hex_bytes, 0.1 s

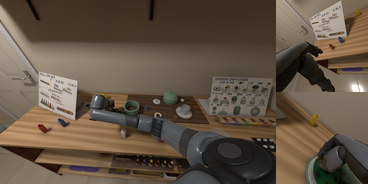R -218 553 478, 0 100 0, 12 0 99, 8, tips 15 34 123, 25 60 125, 6 57 125, -14 43 56. L -548 319 73, -1 100 -1, 43 0 -90, 96, tips 17 13 122, 29 -106 123, 6 -107 125, -18 -107 121. Base. Head -25 38. Camera 612, 0 62 79, 100 0 0

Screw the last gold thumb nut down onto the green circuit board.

80280880D8037FF971FFF800800800800800800800800800800800800800800800800800800000800800800800800800800800800800800800800800800800800
